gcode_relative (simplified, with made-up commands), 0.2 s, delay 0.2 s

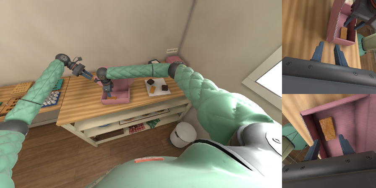R 722 99 97, 1 0 -100, 98 -20 1, 53. L 865 237 191, -19 -64 -74, -98 18 9, 30. Base. Head -15 49. Camera 142 -15 712, 63 -17 -76, -26 -97 1

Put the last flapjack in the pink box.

T1 G91 G1 X-6.9 Y-54.7 Z0.8 A0.1 B-0.3 C-6.3 S62.3
T2 G91 G1 X0.0 Y-0.8 Z0.2
